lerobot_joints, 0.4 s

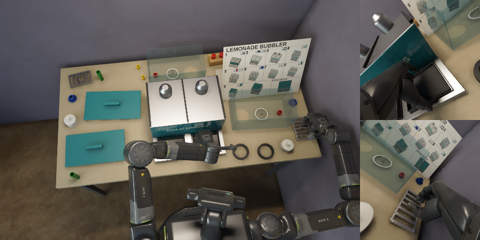R joints 87 91 -71 86 95 -48 -8, 529 -584 59, 9 0 -100, 100 1 9, 22, tips 15 28 125, 21 65 126, 4 65 125, -12 66 122, -28 68 109. L joints 128 2 -111 104 69 -73 108, 504 -80 43, -1 0 -100, -100 0 1, 68, tips 15 10 124, 15 -102 125, 7 -45 62, -10 -43 56, -22 -42 51. Torso joints 109. Base. Camera 133 101 1343, 36 -5 -93, -12 -99 1
{"right_j1.pos": 87.2, "right_j2.pos": 91.0, "right_j3.pos": -70.7, "right_j4.pos": 85.9, "right_j5.pos": 95.4, "right_j6.pos": -47.8, "right_j7.pos": -7.6, "right_grip.pos": 23, "right_thumb_x.pos": 15.0, "right_thumb_y.pos": 28.1, "right_thumb_z.pos": 124.6, "right_index_x.pos": 20.9, "right_index_y.pos": 64.8, "right_index_z.pos": 125.7, "right_middle_x.pos": 4.1, "right_middle_y.pos": 65.4, "right_middle_z.pos": 125.0, "right_ring_x.pos": -12.4, "right_ring_y.pos": 66.1, "right_ring_z.pos": 121.8, "right_little_x.pos": -27.7, "right_little_y.pos": 67.9, "right_little_z.pos": 109.2, "left_j1.pos": 128.0, "left_j2.pos": 2.4, "left_j3.pos": -111.5, "left_j4.pos": 104.0, "left_j5.pos": 69.1, "left_j6.pos": -72.7, "left_j7.pos": 107.7, "left_grip.pos": 71, "left_thumb_x.pos": 15.1, "left_thumb_y.pos": 9.5, "left_thumb_z.pos": 123.8, "left_index_x.pos": 14.8, "left_index_y.pos": -101.8, "left_index_z.pos": 124.9, "left_middle_x.pos": 6.5, "left_middle_y.pos": -44.9, "left_middle_z.pos": 62.4, "left_ring_x.pos": -10.0, "left_ring_y.pos": -42.9, "left_ring_z.pos": 55.8, "left_little_x.pos": -22.0, "left_little_y.pos": -41.7, "left_little_z.pos": 50.7, "t1.pos": 108.7, "forward.pos": 0.0, "left.pos": 0.0, "turn_left.pos": 0.0}

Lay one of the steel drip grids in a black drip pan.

{"right_j1.pos": 87.2, "right_j2.pos": 91.0, "right_j3.pos": -70.7, "right_j4.pos": 85.9, "right_j5.pos": 95.4, "right_j6.pos": -47.8, "right_j7.pos": -7.6, "right_grip.pos": 23, "right_thumb_x.pos": 15.1, "right_thumb_y.pos": 28.2, "right_thumb_z.pos": 124.6, "right_index_x.pos": 20.9, "right_index_y.pos": 65.0, "right_index_z.pos": 125.7, "right_middle_x.pos": 4.1, "right_middle_y.pos": 65.1, "right_middle_z.pos": 125.5, "right_ring_x.pos": -12.5, "right_ring_y.pos": 66.0, "right_ring_z.pos": 121.8, "right_little_x.pos": -27.6, "right_little_y.pos": 67.5, "right_little_z.pos": 109.2, "left_j1.pos": 128.0, "left_j2.pos": 2.4, "left_j3.pos": -111.5, "left_j4.pos": 103.9, "left_j5.pos": 69.1, "left_j6.pos": -72.7, "left_j7.pos": 107.7, "left_grip.pos": 69, "left_thumb_x.pos": 15.0, "left_thumb_y.pos": 8.3, "left_thumb_z.pos": 124.4, "left_index_x.pos": 14.8, "left_index_y.pos": -101.1, "left_index_z.pos": 125.5, "left_middle_x.pos": 6.5, "left_middle_y.pos": -42.9, "left_middle_z.pos": 71.9, "left_ring_x.pos": -9.9, "left_ring_y.pos": -41.0, "left_ring_z.pos": 60.8, "left_little_x.pos": -21.1, "left_little_y.pos": -39.5, "left_little_z.pos": 55.9, "t1.pos": 108.6, "forward.pos": 0.0, "left.pos": 0.0, "turn_left.pos": 0.0}
